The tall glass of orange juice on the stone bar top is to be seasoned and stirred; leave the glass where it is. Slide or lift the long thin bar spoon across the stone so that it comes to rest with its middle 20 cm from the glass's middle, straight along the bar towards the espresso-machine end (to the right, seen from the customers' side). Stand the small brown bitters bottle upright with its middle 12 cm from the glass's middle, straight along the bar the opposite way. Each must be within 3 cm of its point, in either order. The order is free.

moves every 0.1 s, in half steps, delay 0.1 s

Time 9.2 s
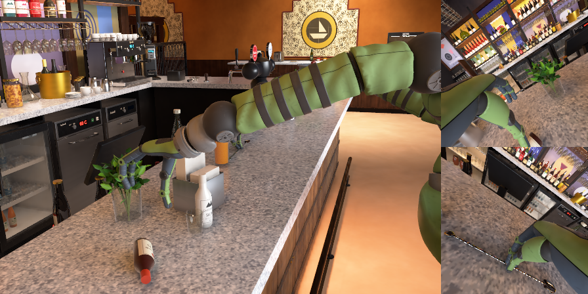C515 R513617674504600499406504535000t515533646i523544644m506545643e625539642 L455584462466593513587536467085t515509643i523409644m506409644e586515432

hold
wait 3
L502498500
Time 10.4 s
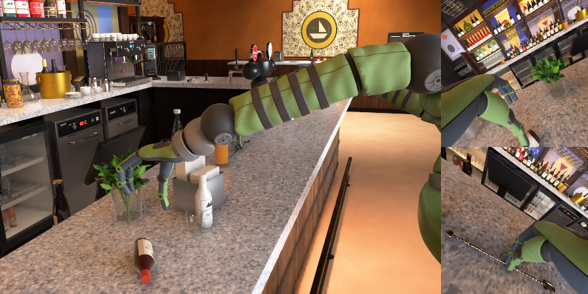C515 R512617674504600499406504535000t515532646i524545644m506546643e625539642 L455587460472594518593532479077t515505644i523413644m506413644e584516435

R507430497t500493501i500510500m500509500e510484500 L495550448529466473500
R520412491t500488501i500515500m500513500e523464498 L496558444529466473500
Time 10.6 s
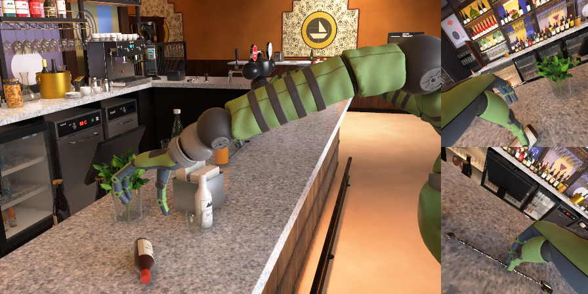C515 R512613675503600499406504535002t515530646i524547644m506548644e626537642 L455590456477594523596526490073t515503645i523415644m506414644e582518435

R537400488t500484500i500518500m500516500 L495562448529466473500t500501500
R554402481t500482499i499518500m500517500 L498564455529466473500
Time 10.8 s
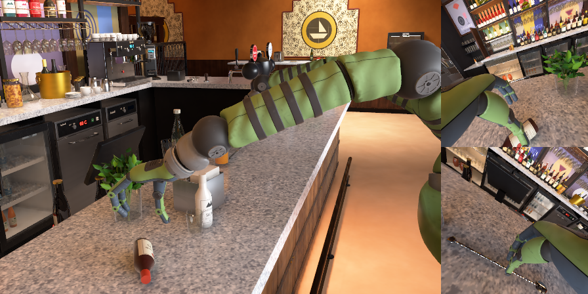C515 R514604674503600499406504535024t515520647i524560644m506559643e629533642 L454596452483594531598517504074t515503644i523415644m506415644e580520435

R566412475t500482498i499518500m500518500 L499564463527468474500
R566432475t500482497i500518499m500518500 L499560473522472478500
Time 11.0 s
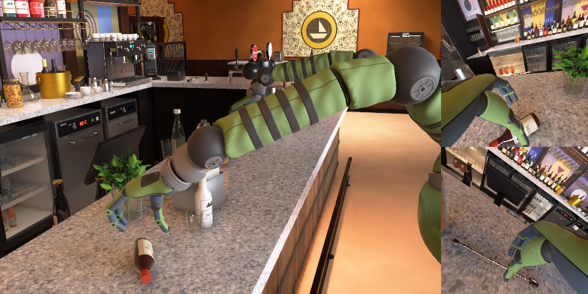C515 R519597672503600499406503535047t515509646i523571644m506571643e634527641 L454601449487592537599509513074t515504644i523415644m506415644e577523436

R559448478t500482497i500517500m500518500 L499556484517478483500
R541468485t500489498 L499550492
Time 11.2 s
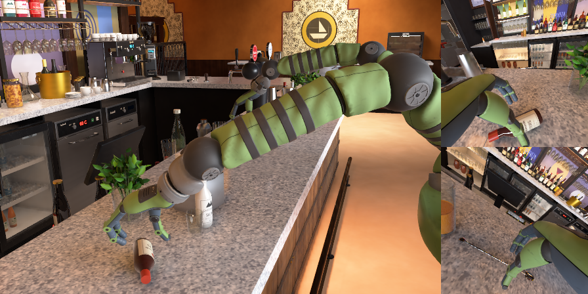C515 R523593670503600499406503535063t515501645i523580644m506579644e639521641 L454605447489591540598504519075t515504644i523415644m506415644e575525436

R524482492 L501546496
L503538496
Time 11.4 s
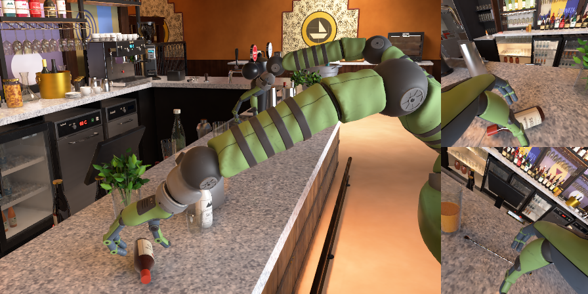C515 R526591669503600499406503535079t515493644i523587644m506588643e641519640 L454609447490590543597500523075t515504644i523415644m506415644e574527436

L502532498
L504526501
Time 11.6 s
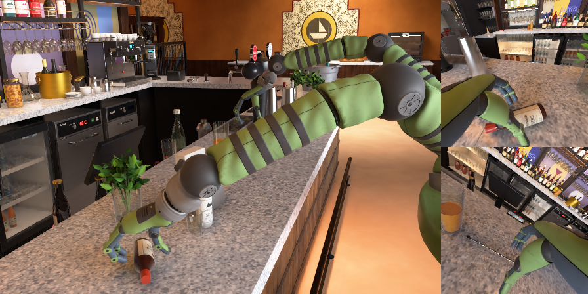C515 R526590669503600499406504535080t515493644i523588644m506588643e641519640 L454613446490590543597500523075t515504644i523415644m506415644e573529435

L504520501
L504512501
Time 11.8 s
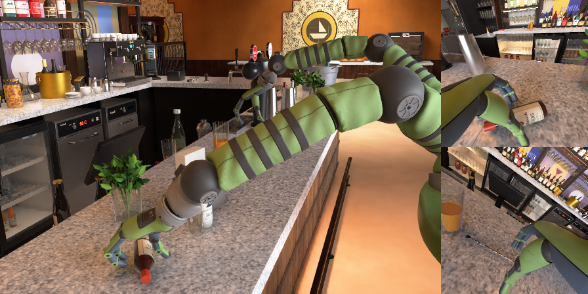C515 R526590669503600499406504535080t515493644i523588644m506588643e641519640 L454615447490590543597500523075t515504644i523415644m506415644e573529435

hold
hold
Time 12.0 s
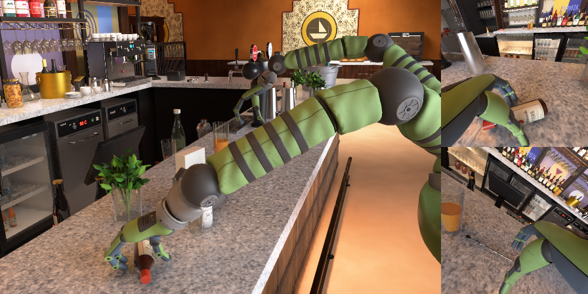C515 R526590669504600499406504535080t515493644i523588644m506588643e641519640 L454616447490590543597500523075t515504644i523415644m506415644e573530435

L502498500
hold
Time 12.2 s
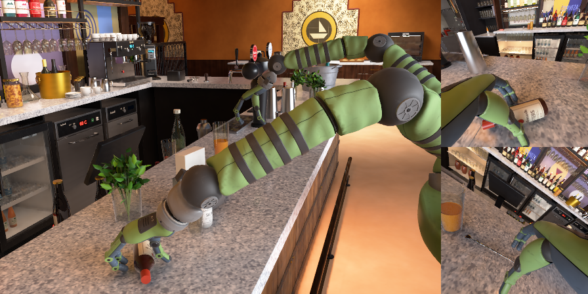C515 R526590669504600499406504535080t515493644i523588644m506588643e641519640 L454616447490590543597500523075t515504644i523415644m506415644e573530435

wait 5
Lt500496500i500505500m500505500
hold
Lt500495501i500505500m500505500
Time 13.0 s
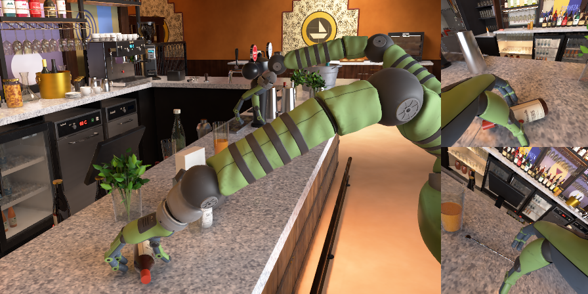C515 R526590669504600499406504535080t515493644i523588644m506588643e641519640 L454616447490590543597500523070t515502644i523417644m506417644e573530435

Lt500495501i500505500m500505500
Lt500495501i500505500m500505500
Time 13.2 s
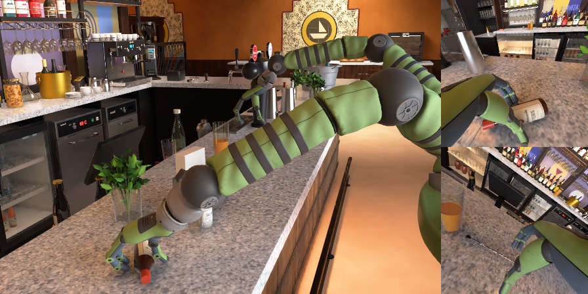C515 R526590669504600499406504535080t515493644i523588644m506588643e641519640 L454616447490590543597500523064t515499645i523420644m506420644e573530435

Li500505500m500505500
Lt500496500i500505500m500505500
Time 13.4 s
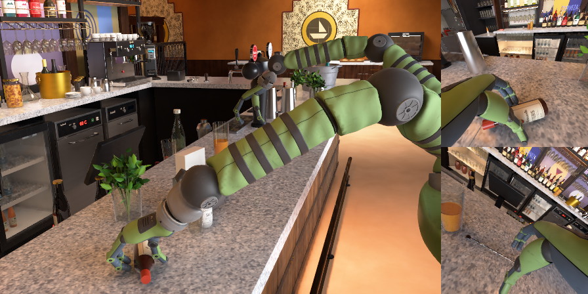C515 R526590669504600499406504535080t515493644i523588644m506588643e641519640 L454616447490590543597500523056t515495646i523424644m506424644e573530435

Lt500496500i500505500m500505500
Lt500496500i500505500m500505500
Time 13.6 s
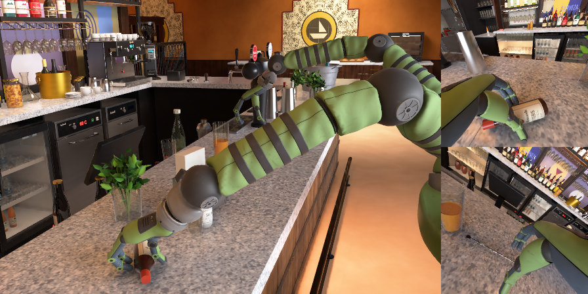C515 R526590669504600499406504535080t515493644i523588644m506588643e641519640 L454616447490590543597500523051t515493646i523427644m506427644e573530435

Lt500502500i500505500m500505500
R502498500 Li500501500m500505500
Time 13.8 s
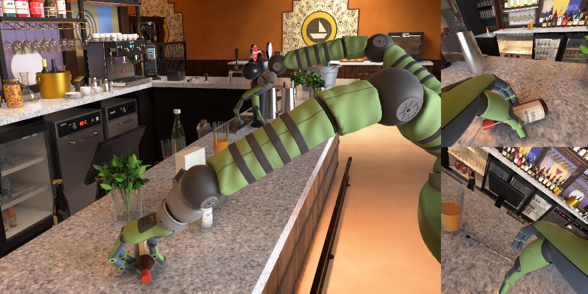C515 R526590669504600499406504535080t515493644i523588644m506588643e641519640 L454616447490590543597500523048t515491646i523429644m506429644e573530435

Lt500490502i499505499m500502499
Lt501476502i499509497m500503498
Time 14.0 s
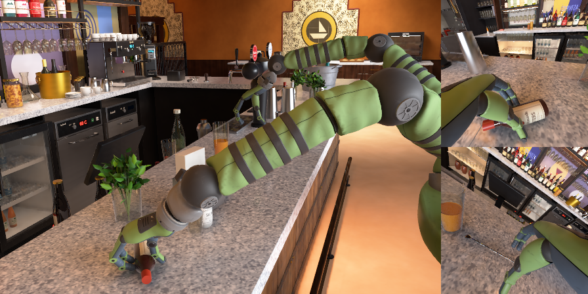C515 R526590669504600499406504535080t515493644i523588644m506588643e641519640 L454616447490590543597500523049t515495646i523430644m506431644e573530435

Lt501468501i498515495m500506497
L502494500t500474500i498516495m500508497
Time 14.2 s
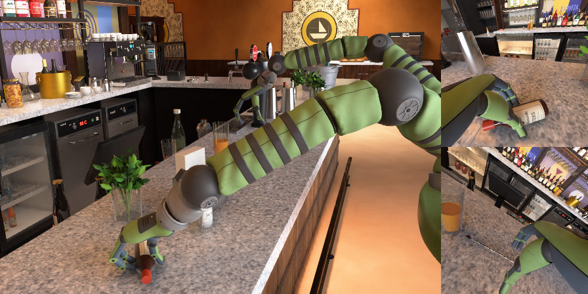C515 R526590669504600499406504535080t515493644i523588644m506588643e641519640 L454616447490590543597500523042t515487647i523430644m506430644e573530435

L502488500i498519494m500511496
L502476500t501477500m500512496
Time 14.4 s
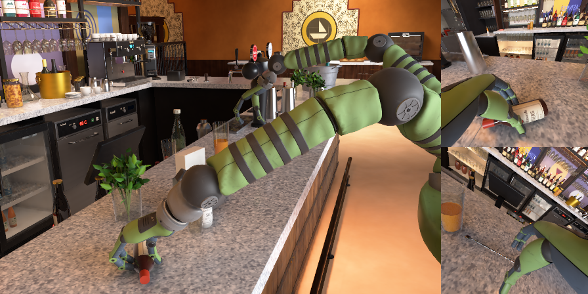C515 R526590669504600499406504535080t515493644i523588644m506588643e641519640 L454616447490590543597500523041t514485647i523430644m506429644e573530435

L502460500
L504444501
